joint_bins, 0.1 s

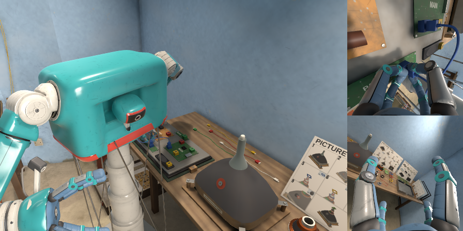R joints 10 43 23 115 109 -66 50, 439 -319 454, 53 84 -7, 85 -53 1, 126, tips 0 -73 123, 72 0 123, 0 72 123, -72 0 123. L joints -42 63 -85 114 84 60 155, -88 265 56, 63 -23 -74, 74 47 48, 9, tips 0 16 120, 2 0 114, 0 -6 115, -19 0 122. Torso joints 512. Base. Camera 742 -454 801, -59 65 -47, 74 67 0

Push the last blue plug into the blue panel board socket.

128 128 128 128 128 128 128 255 128 128 128 128 128 128 128 128 128 128 128 128 128 127 128 127 128 128 128 0 128 128 128 128 128 128 128 128 128 128 128 128 128 128 128 128
